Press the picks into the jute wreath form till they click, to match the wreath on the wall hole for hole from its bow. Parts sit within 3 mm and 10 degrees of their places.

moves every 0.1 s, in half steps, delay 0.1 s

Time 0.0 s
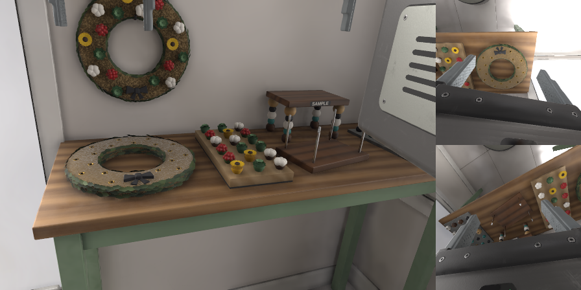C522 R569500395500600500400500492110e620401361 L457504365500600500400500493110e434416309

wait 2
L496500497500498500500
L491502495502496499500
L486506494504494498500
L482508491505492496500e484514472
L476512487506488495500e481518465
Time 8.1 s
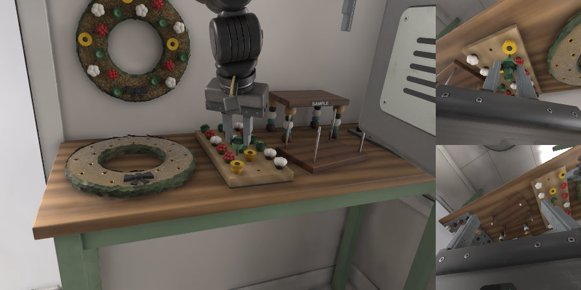C522 R569500395500600500400500492110e620400361 L505556396512594532407500536027e440465359

L389496470
L389498470
L388502471
L388504471
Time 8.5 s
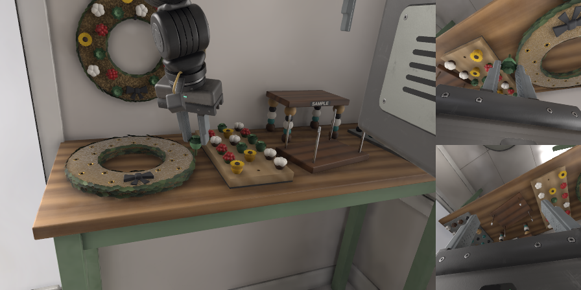C522 R569500395500600500400500492110e620401361 L481555390512594532407500536027e424467337

L388506471
L389508470
L392510471
L403512474
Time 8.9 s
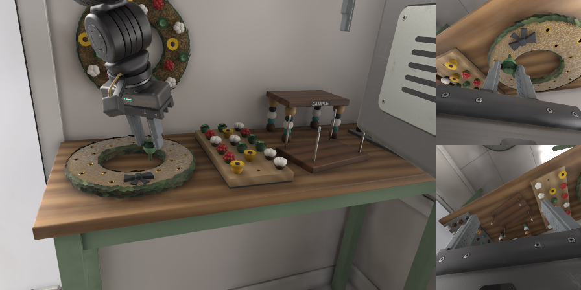C522 R569500395500600500400500492110e620401361 L462557385513594532407500536027e416471316

L426514481
L454510487
L479506494
hold
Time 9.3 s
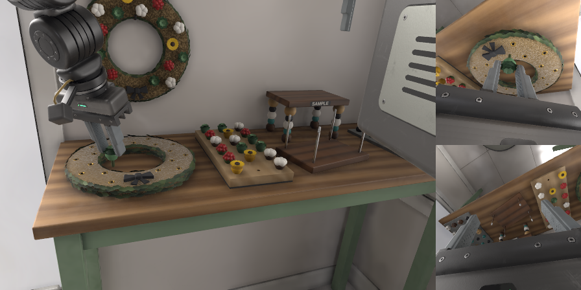C522 R569500395500600500400500492110e620401361 L449559381512594532407500536027e414473307

hold
hold
L502524499
L503548501e502506517
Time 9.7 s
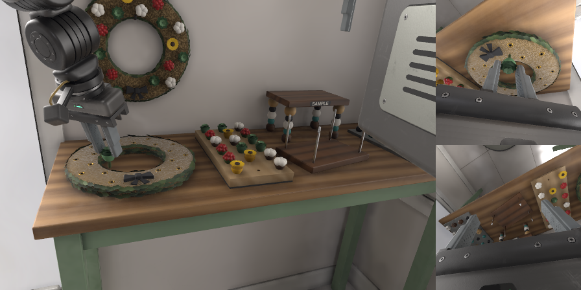C522 R569500395500600500400500492110e620400361 L449560381512594532407500536027e414474308

L503556501e502506521
L501544502e503506514
L500536500e502510508
L499532498
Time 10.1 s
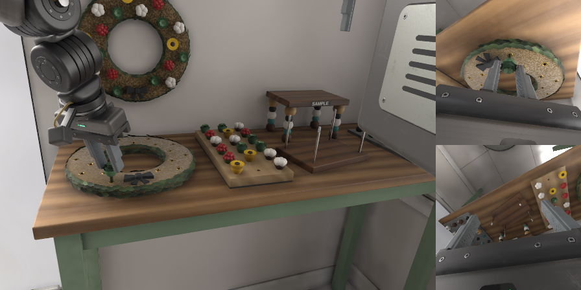C522 R569500395500600500400500492110e619401361 L449569381512594532407500536027e415475311

L499522498
hold
L500502500
L500492500
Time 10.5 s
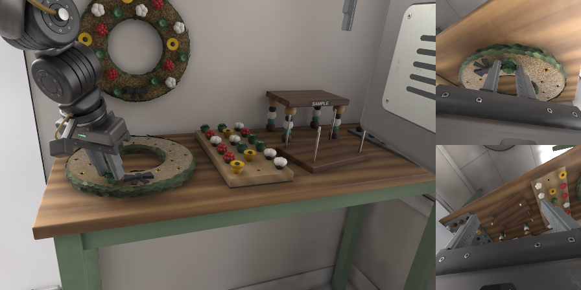C522 R569500394500600500400500492110e619401361 L449571381512594533407500536027e415476311

L500490500
hold
hold
hold
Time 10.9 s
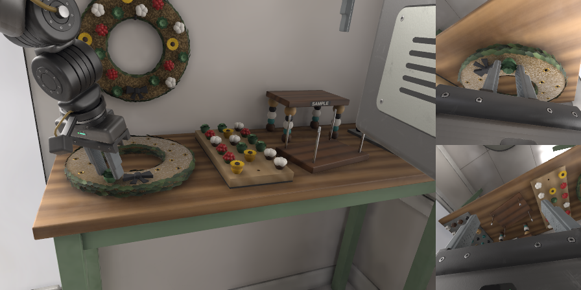C522 R569500395500600500400500492110e620401361 L449570381512594531407500536027e415475311

hold
hold
L500500500
L500502500503500501510
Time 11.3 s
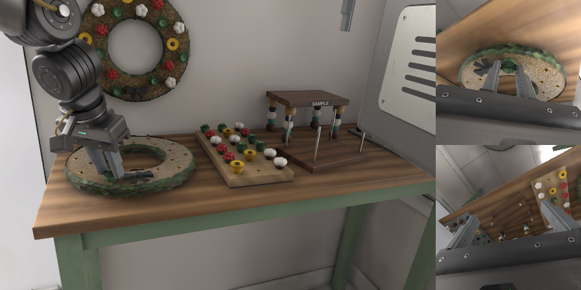C522 R569500395500600500400500492110e620400361 L449570381512594532407500536027e415475311

L502502499500500500509
L502500499500500500500
hold
L500496500
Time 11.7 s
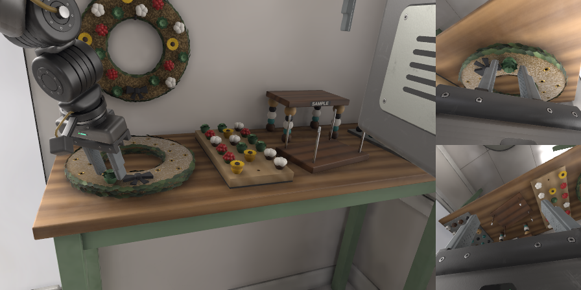C522 R569500395500600500400500492110e620400361 L449571381512594532407500536036e415476311

L500476500
L504454503500500500504
L526458512500498500500
L552476524500496500500
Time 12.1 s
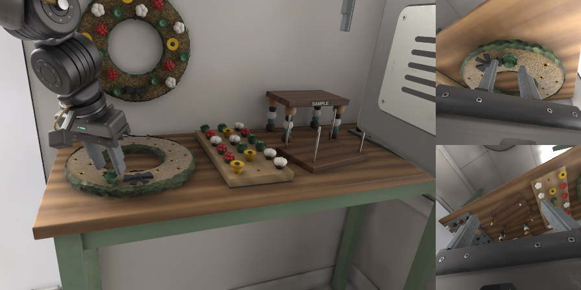C522 R569500395500600500400500492110e619401361 L450565382512594532407500535036e415474310

L578494537500494500500
L591500545500492500500
L599502547500492500500
L600502549500492500500
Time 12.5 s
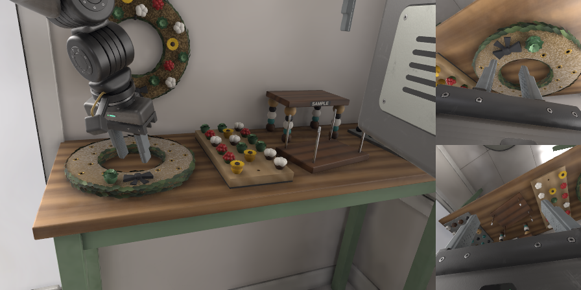C522 R569500395500600500400500492110e619401361 L464564389511594533405500531040e419473327

L599502547500492500500
L600502549500492500500e564494613
L601504546500492500500e572492611
L600504549500492500500
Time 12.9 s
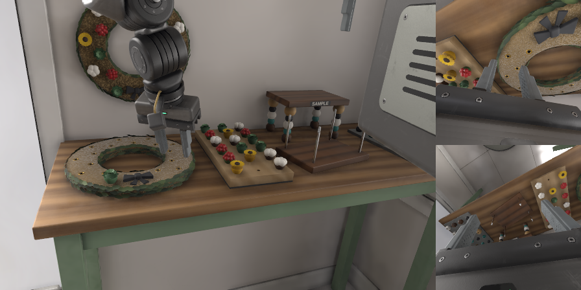C522 R569500395500600500400500492110e619400361 L486564399509594533403500526040e431472349

L599502547500492500500
L596500546500492500500
L580502536500492500500
L558500527
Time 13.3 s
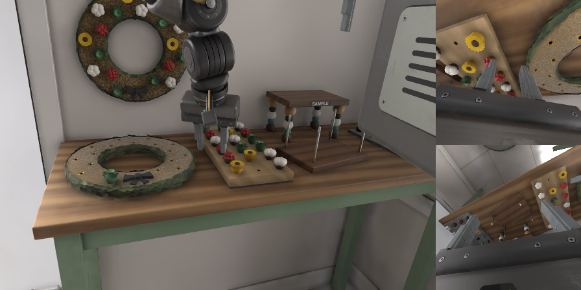C522 R569500395500600500400500492110e619401361 L502565407507594533402500521040e447473366

L531500514
hold
hold
hold
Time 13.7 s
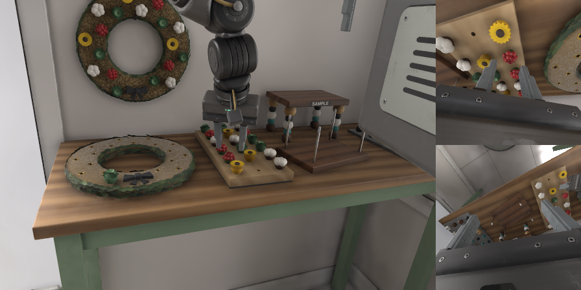C522 R569500395500600500400500492110e620401361 L508565410506594534402500519040e451473369

hold
L500516500e499508503
L498532501500498500500e502516504
L497534499
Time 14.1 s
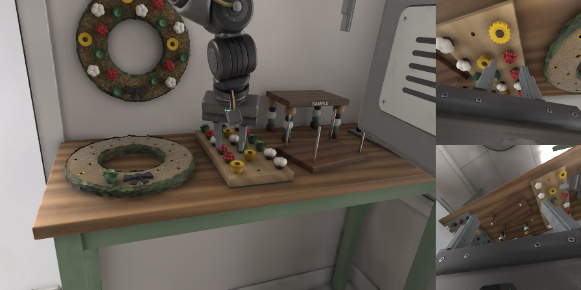C522 R569500395500600500400500492110e620400361 L508567410506594533402500519040e451475369

L498524501
hold
hold
hold
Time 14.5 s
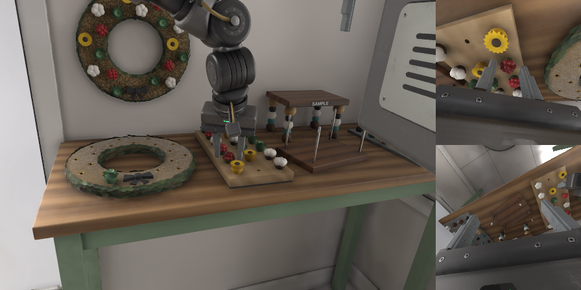C522 R569500395500600500400500492110e619400361 L507571410506594534402500519040e451477369

L500498500500500500478
L500500500
hold
hold
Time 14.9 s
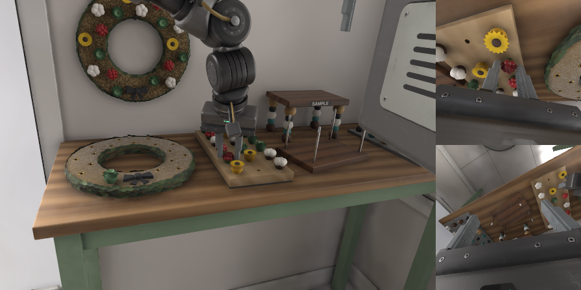C522 R569500395500600500400500492110e619400361 L507571410506594534402500518028e451477369

L502484499
L502456499
L485446496
L454462487
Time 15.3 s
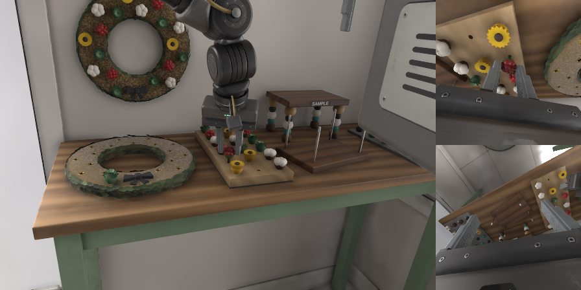C522 R569500395500600500400500492110e619400361 L507565410506594534402500519028e450473368

L423484475e435488445
L401492471e421494425
L393494468e419492413
L391494469e421500407
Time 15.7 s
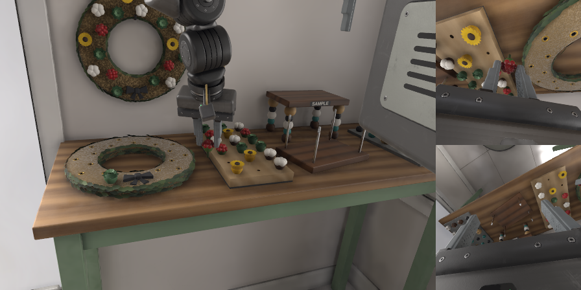C522 R569500395500600500400500492110e620401361 L490562404506594534402500518028e436471355

Re502500499 L393490468e427498402
L393492468e436502402
L393494468e444504398
L390490467e451500399
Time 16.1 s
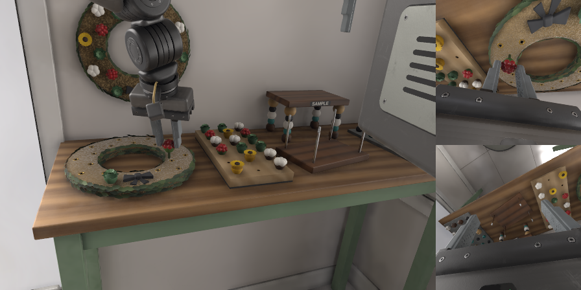C522 R569500395500600500400500492110e620401361 L469561398506594534402500519028e423471336

L390492467e459500402
L391492469e466502408
R502500499 L404492472
L426494476
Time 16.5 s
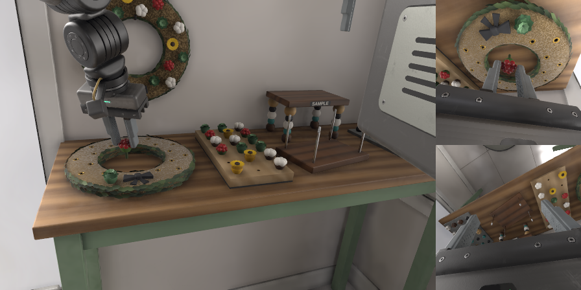C522 R569500395500600500400500492110e620401361 L449559392507594534402500519028e416472319

L455496486
L479498494
hold
hold
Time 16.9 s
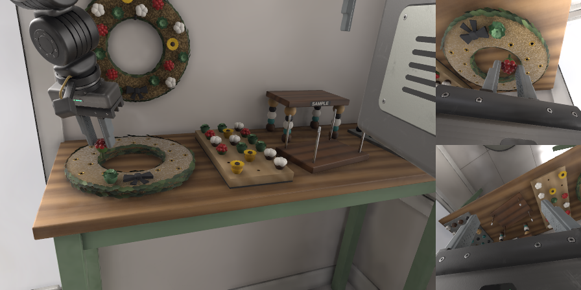C522 R569500395500600500400500492110e620401361 L443559390506594534402500518028e415472314

hold
L500526500
L500550500
L500558500
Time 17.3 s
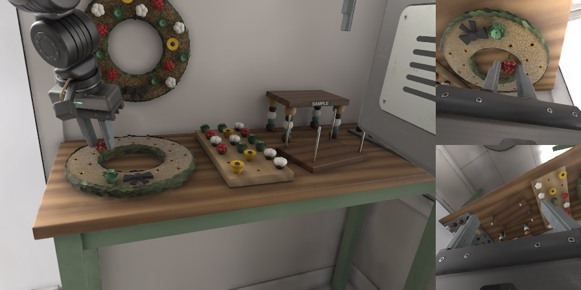C522 R569500395500600500400500492110e620401361 L443564390506594533402500519028e416473315

L500546500
L502538499
L500534500
L500522500
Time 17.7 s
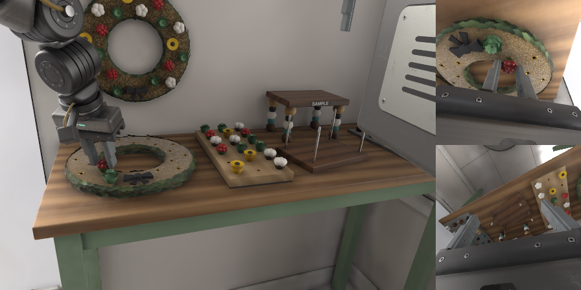C522 R569500395500600500400500492110e620400361 L443571390506594534402500519028e416476317

hold
L500502500
L500494500
L500492500
